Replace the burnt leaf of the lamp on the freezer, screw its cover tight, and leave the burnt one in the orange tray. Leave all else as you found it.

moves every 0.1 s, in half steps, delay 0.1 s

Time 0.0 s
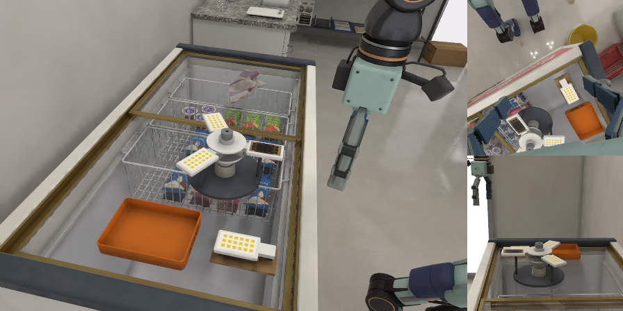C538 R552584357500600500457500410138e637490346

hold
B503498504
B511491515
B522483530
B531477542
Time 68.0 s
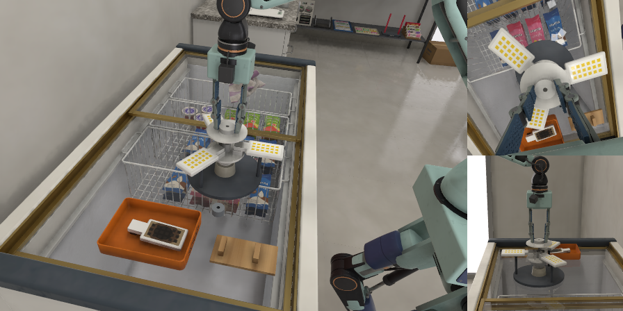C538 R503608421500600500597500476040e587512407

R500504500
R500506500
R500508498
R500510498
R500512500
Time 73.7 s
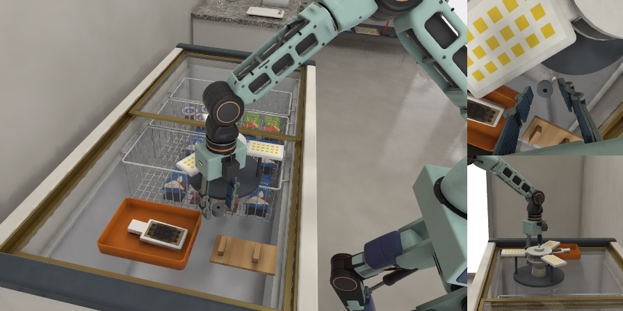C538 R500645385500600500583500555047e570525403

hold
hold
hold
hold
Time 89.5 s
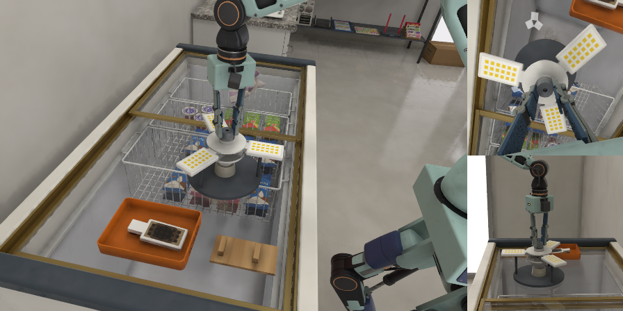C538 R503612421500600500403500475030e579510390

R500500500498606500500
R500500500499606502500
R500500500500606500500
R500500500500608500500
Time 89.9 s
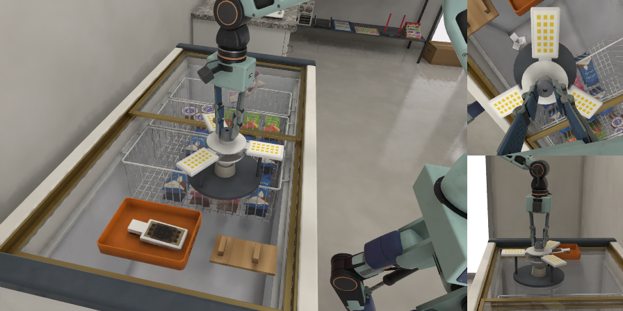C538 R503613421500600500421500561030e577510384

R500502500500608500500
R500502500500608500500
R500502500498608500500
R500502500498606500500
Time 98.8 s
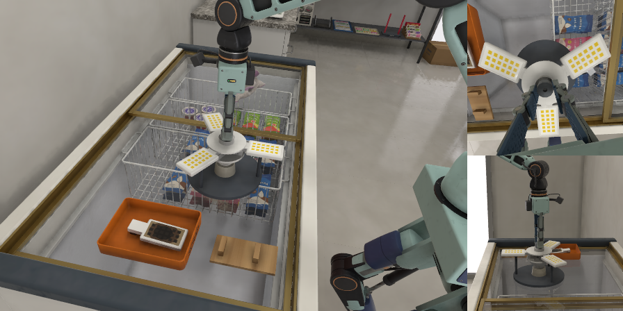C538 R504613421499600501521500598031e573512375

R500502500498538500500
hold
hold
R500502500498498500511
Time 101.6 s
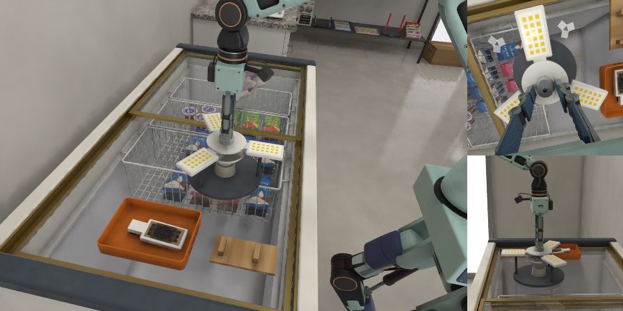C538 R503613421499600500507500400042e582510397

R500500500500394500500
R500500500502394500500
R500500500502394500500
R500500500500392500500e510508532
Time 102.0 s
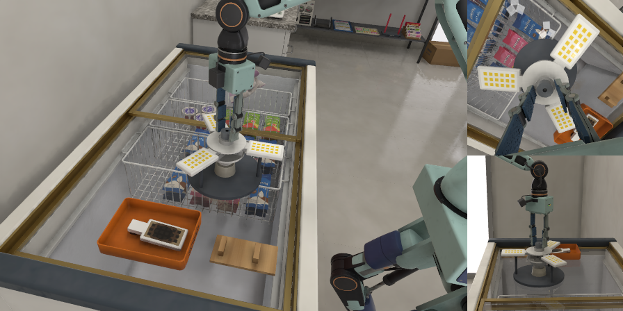C538 R503613421500600500577500436042e584511402

R500500500500394500500
R500500502500396500500
R500500500500394500500
R500500500502394500500
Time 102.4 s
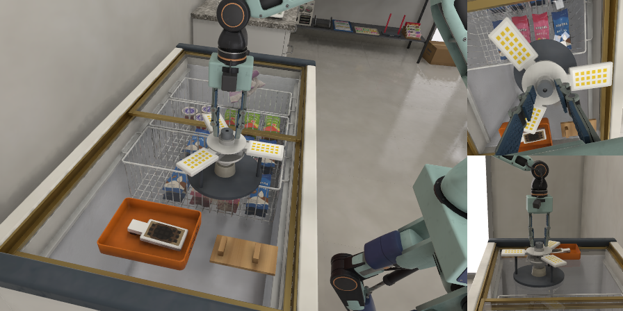C538 R503613421500600500600500502042e585512407

R500502500502394500500
R500502500500394500500
R500500500500392500500
R500500500500400500500
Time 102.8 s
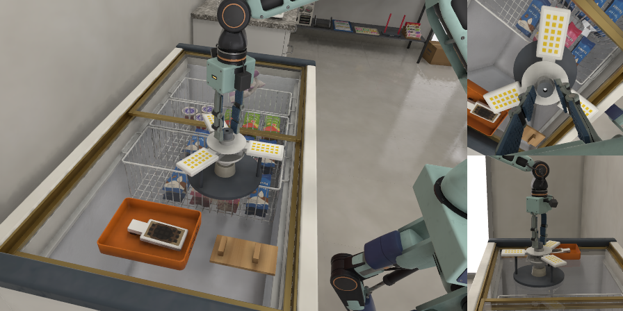C538 R503613421500600500559500581042e587516414

R500500500500440500500
hold
R500500500500498500500
R500500500500500500500
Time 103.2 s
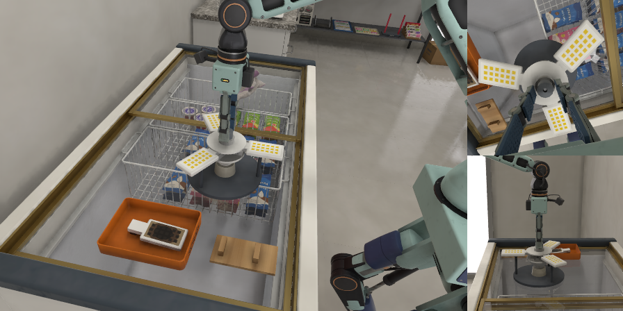C538 R503613421499600500525500597042e588517416

hold
R500500500500500500460
R500500500500500500460
R500500500500500500460
hold
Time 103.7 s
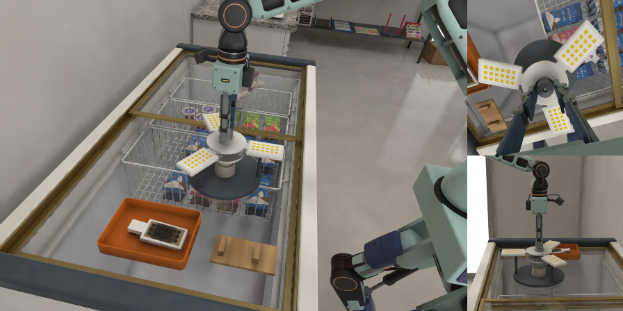C538 R503613421499600500525500597031e588517416

hold
hold
R500500500500508500500
R500500500500546500500
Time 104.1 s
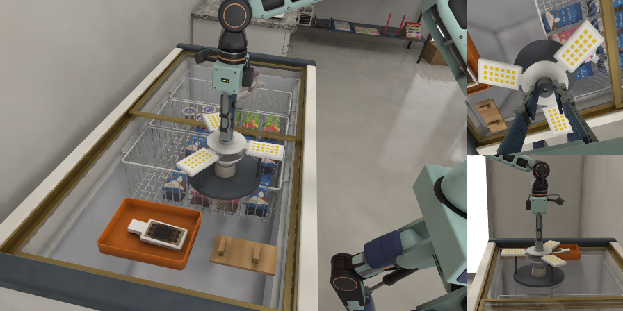C538 R503613421499600500526500597030e587517416

R500500500500588500500
R500500500500606500500
R500500500498608500500
R500500500498608500500
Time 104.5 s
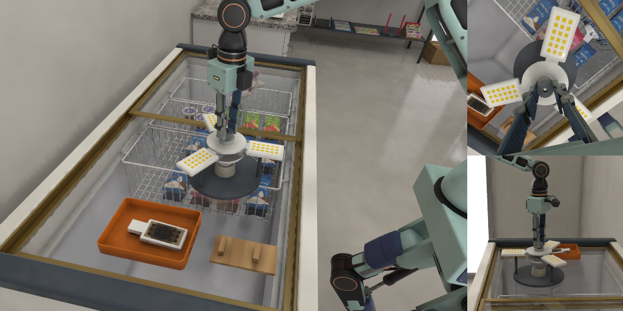C538 R503613421500600500579500561030e586514410

R500500500500608500500
R500500500500608500500
R500500500500610500500e497492480
R500500500500608500500
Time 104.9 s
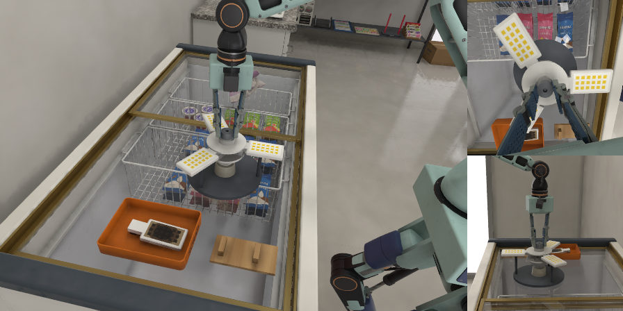C538 R503613421500600500599500483030e584512405

R500500500499608502500
R500500500499608502500
R500500500500610500500
R500500500500610500500
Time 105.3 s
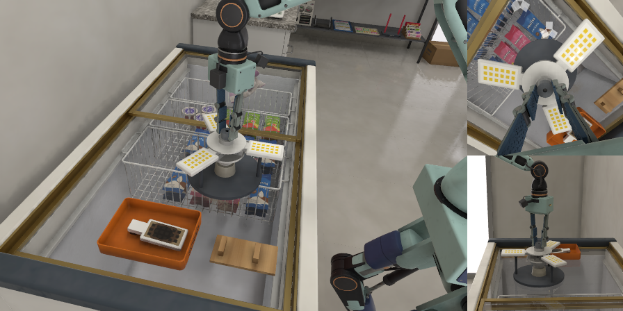C538 R503613421499600500563500422030e583511401

R500500500500608500500
R500500500498608500500
R500500500498610500500
R500500500498608500500
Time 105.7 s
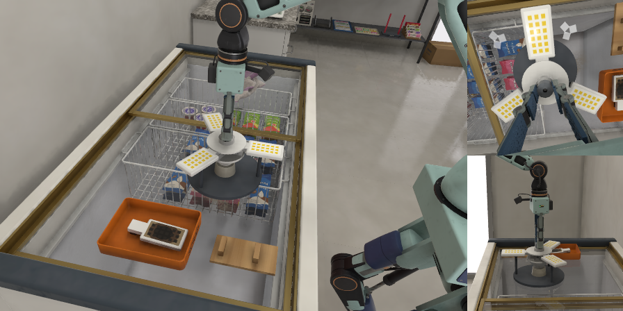C538 R503613421500600501475500403030e581510394

R500500500498608500500
R500500500498608500500
R500500500496608501500
R500500500496610501500
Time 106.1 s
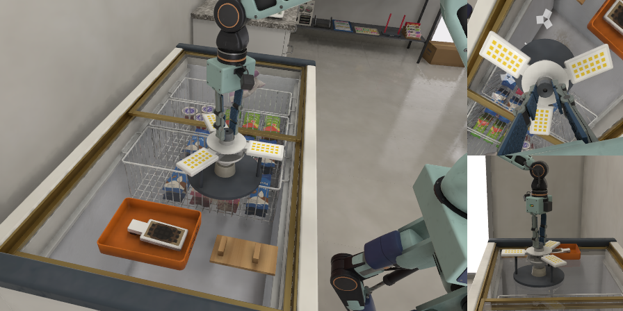C538 R503613421500600501411501454030e578510389

R500500500499608502500
R500500500500610502500
R500500500500608500500
R500500500500610500500
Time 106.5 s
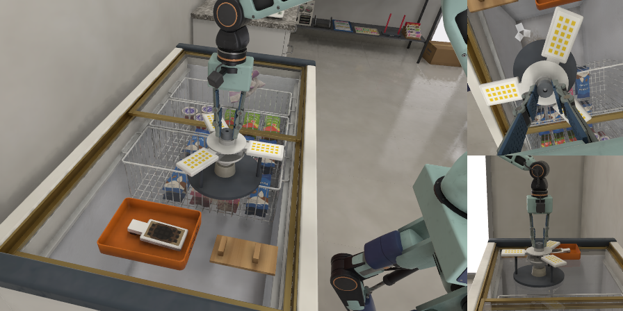C538 R503613421500600500406500534030e576510384

R500500500500608500500
R500500500498608500500
R500500500498606500500
R500500500498588500500
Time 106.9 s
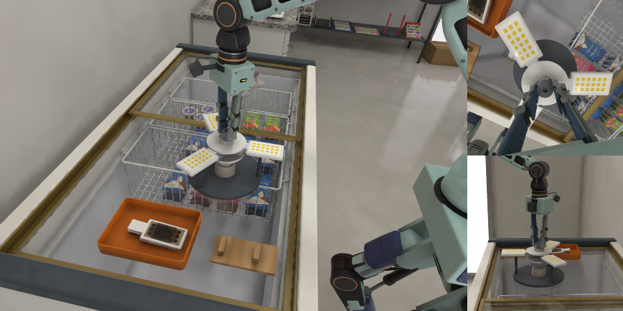C538 R503613421499600500461500592030e574511378

R500500500498572500500
R500500500498564499500
R500500500498560499500
R500500500498544500500
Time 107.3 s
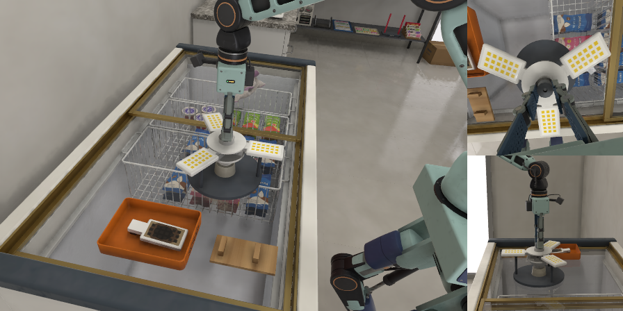C538 R503613421500600500514500599030e573512375

R500500500500498500500
hold
hold
hold
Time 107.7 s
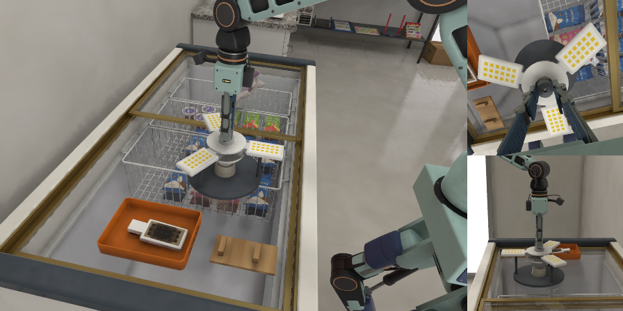C538 R503613421500600500519500598030e573512375

hold
R500500500500498500540
hold
hold
hold
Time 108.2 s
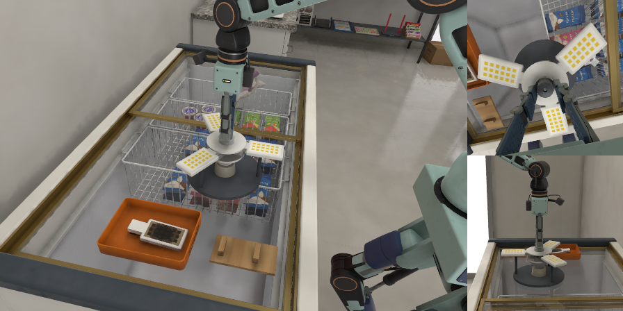C538 R503613421500600500519500598049e573512375

hold
hold
hold
R500490500
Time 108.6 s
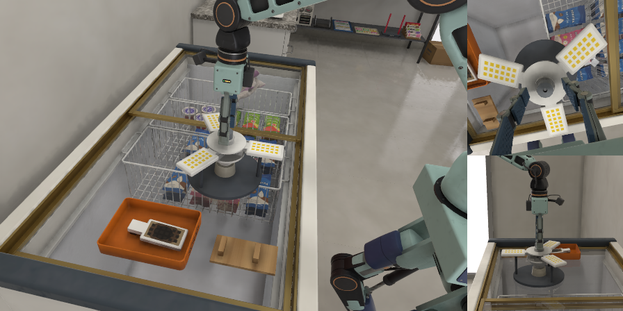C538 R503613421500600500518500598070e573512375

R500474500
R504446499500496500500
R508420498500488500500
R524416490500466500500
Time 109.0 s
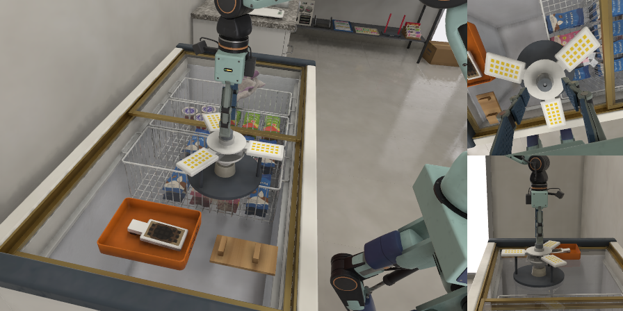C538 R504602421500600500514500599070e576509375

R541428483500442500500
R552444478500426500500
R556456477500418498500
R554464478500420498500
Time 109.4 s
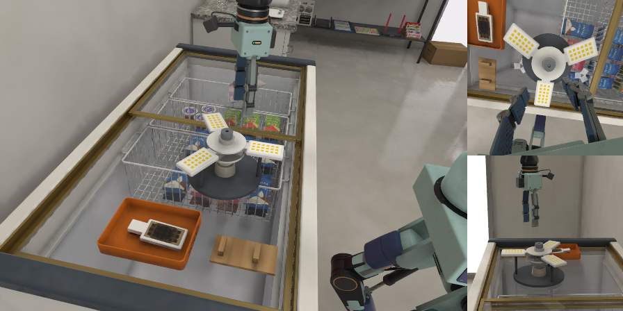C538 R513590417499600500470499595070e587502374

R550470479500426498500
R541476483500442498500
R526484489500460498500
R513492495500478498500
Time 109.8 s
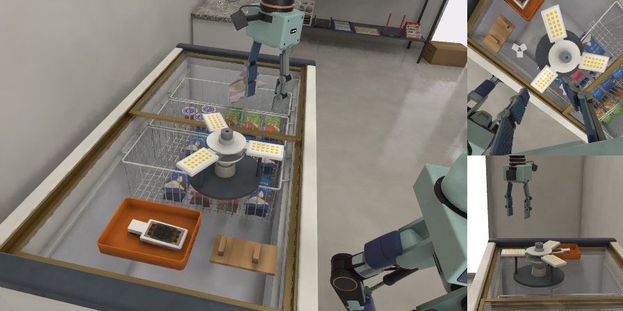C538 R523583413500600500426499567070e601495374

hold
hold
hold
hold
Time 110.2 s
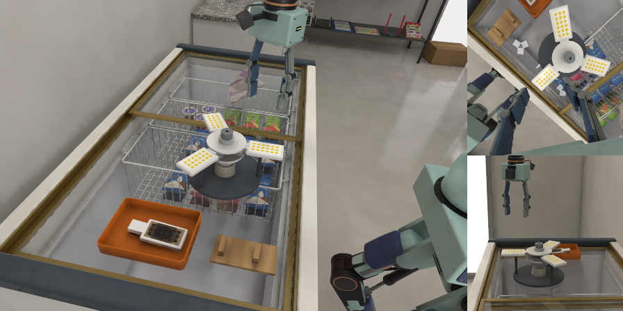C538 R524583413500600500424500565070e601494374

hold
hold
hold
hold
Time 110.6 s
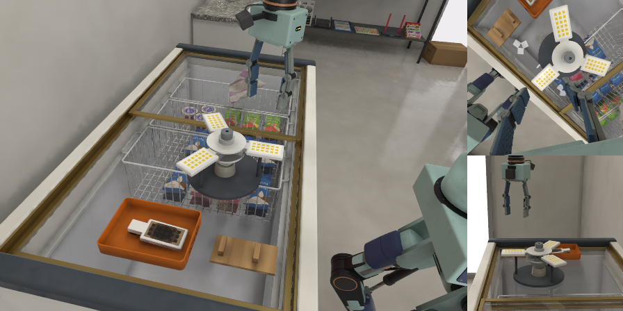C538 R524583413500600500424500565070e601494374

hold
hold
hold
hold
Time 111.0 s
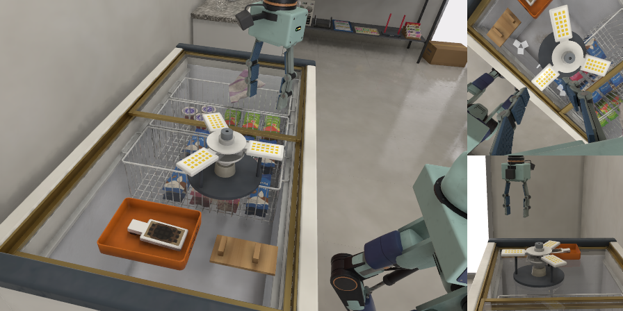C538 R524583413500600500424500565070e601494374

done
